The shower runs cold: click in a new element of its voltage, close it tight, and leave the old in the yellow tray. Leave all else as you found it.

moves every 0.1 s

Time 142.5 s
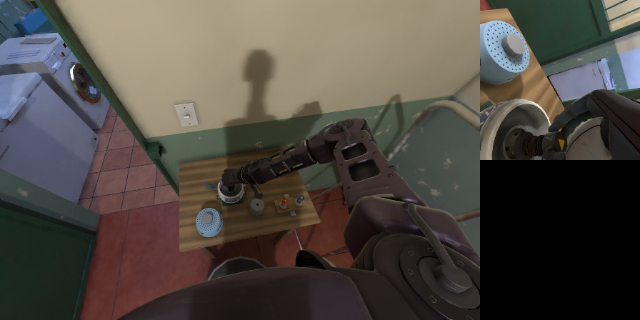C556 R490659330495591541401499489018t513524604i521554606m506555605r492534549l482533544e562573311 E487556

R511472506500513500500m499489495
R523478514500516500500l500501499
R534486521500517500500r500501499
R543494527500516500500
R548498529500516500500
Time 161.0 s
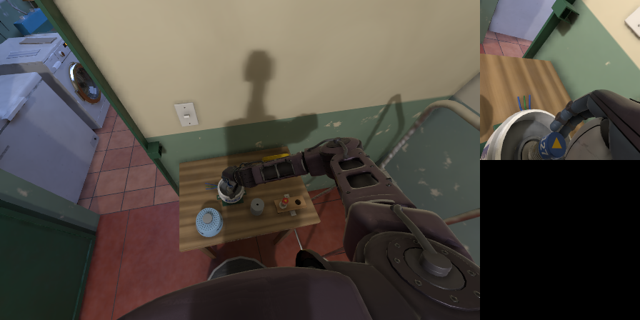C556 R489664330500600500431500573039t512512605i521564606m506564606r491536548l482534544e562583306 E487556

R499496499501497499500m500522499r500499503
R499491499502495499500t500488500i499512500r500498505l501498503
R500483497504490498500r500499504l501499503
R504477495506486497500m500501500
R511478491507483497500
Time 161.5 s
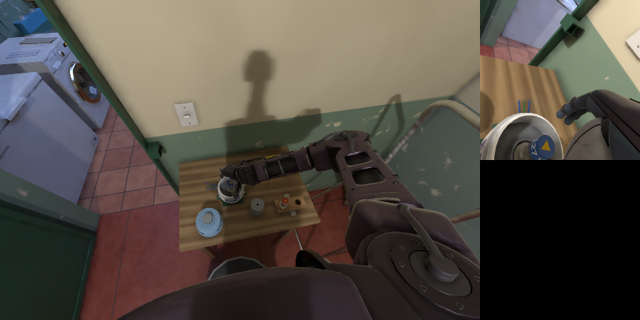C556 R491657330503600507421498562073t512496604i520582606m506582605r491534554l482533549e564578307 E487556

R519483486508482497500r500500501l500500501
R528491480508481497500l500500501
R534496477508481496500r500500501
R536501475507481496500e533489485
R536504475507481496500e532490483
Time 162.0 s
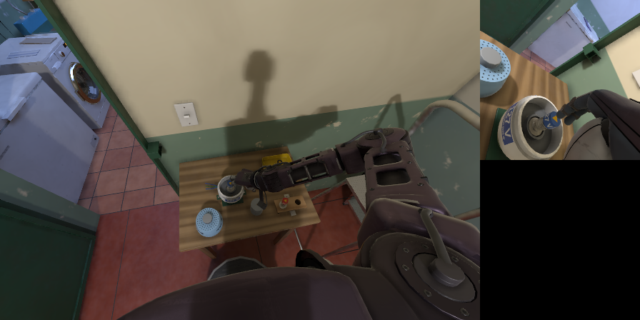C556 R505654321504598521406496534073t512496604i520582606m506582605r491534555l482533550e578572303 E487556

R533510478508481496500e526496483
R529518481508481496500
R522527484507482496500
R517531488507483497500
R511527491505487498500
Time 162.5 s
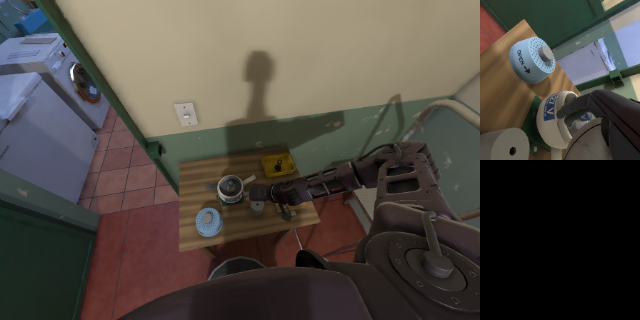C556 R517664314501594534400499504073t512496604i520582606m506582605r491534555l482533550e586574296 E487556

R508519494504491498500
R504510497
hold
R499501500500500500500
hold
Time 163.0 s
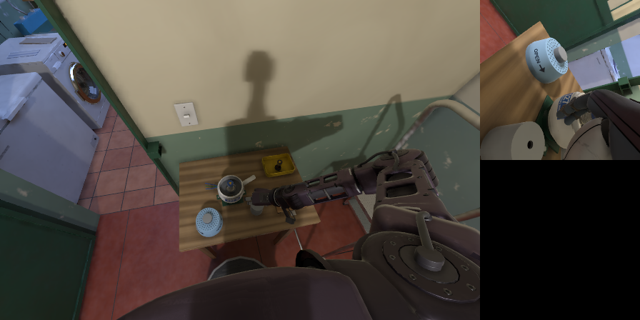C556 R519668313500593536400500499073t512496604i520582606m506582605r491534555l482533550e587578293 E487556

hold
R499503499t500503500m500498500
R499509499t500509501i499496500m500495500r500500499l500500499
R498517499t500504500i499499500m500498500r500500499l501500500
R498523499t500499500r501500500
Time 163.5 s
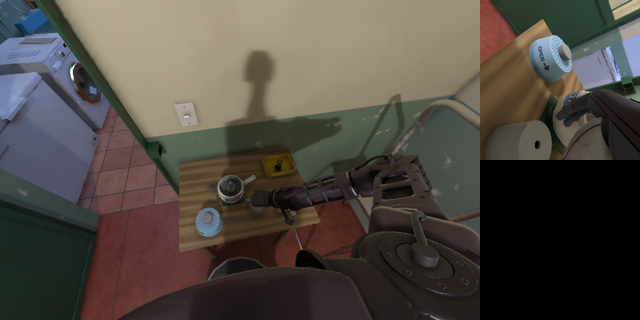C556 R519671313500593536400500499064t512502605i520579606m506579605r491534555l482533549e586580293 E487556

R498525499m500502500r500500501l500500501
R499523499
R499516499
R499510499
R499504500
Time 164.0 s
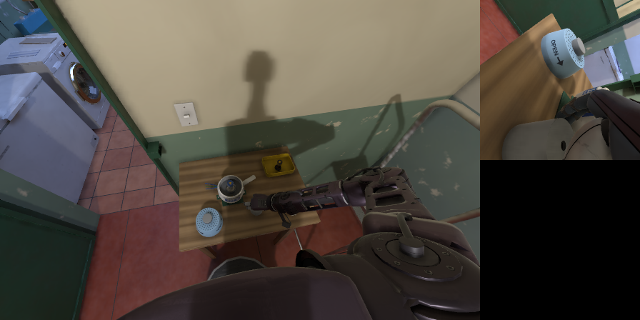C556 R518681312500593536400500499069t512498605i519580606m506581605r492534556l482533550e583588289 E487556

hold
hold
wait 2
Rt500504500i501496500m500495500
hold
Ri500496500m500495500
